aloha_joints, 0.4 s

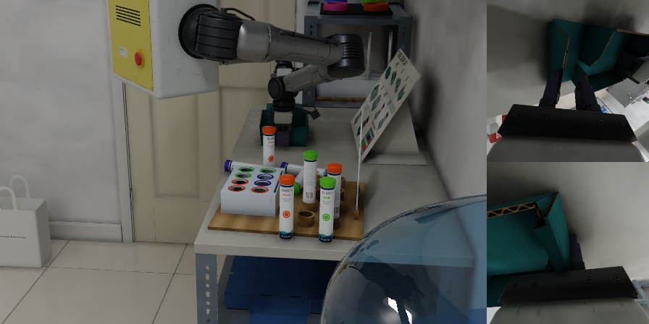R joints 79 7 -115 95 77 -66 129, 418 41 875, -1 -1 -100, -58 -81 1, 9. L joints 55 35 -56 66 89 -96 -12, 575 260 937, -29 -41 -87, -50 -70 50, 30. Torso joints 416. Base. Camera -742 -1607 1528, 49 80 -34, 85 -53 0
[0.969, 0.619, -0.979, 1.157, 1.560, -1.671, -0.203, 0.32, 1.385, 0.118, -2.009, 1.656, 1.336, -1.148, 2.251, 0.10, 0.416, 0.000, 0.000, 0.000]

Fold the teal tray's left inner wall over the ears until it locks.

[0.959, 0.626, -0.976, 1.190, 1.562, -1.667, -0.180, 0.45, 1.370, 0.110, -2.020, 1.638, 1.331, -1.146, 2.249, 0.09, 0.415, 0.000, 0.000, 0.000]
